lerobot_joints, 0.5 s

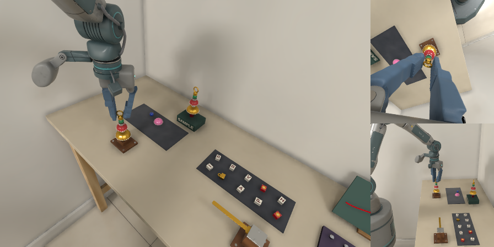R joints -21 20 111 1 48 -19, 485 174 128, 0 1 -100, -64 77 1, 19. Torso joints 81. Camera 192 -191 503, 67 32 -66, 51 -86 10
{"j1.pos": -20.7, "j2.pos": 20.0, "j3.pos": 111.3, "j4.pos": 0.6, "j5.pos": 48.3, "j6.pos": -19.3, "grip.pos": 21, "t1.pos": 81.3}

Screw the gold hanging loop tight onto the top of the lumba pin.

{"j1.pos": -20.8, "j2.pos": 20.8, "j3.pos": 110.0, "j4.pos": 0.4, "j5.pos": 48.9, "j6.pos": 31.0, "grip.pos": 15, "t1.pos": 81.3}
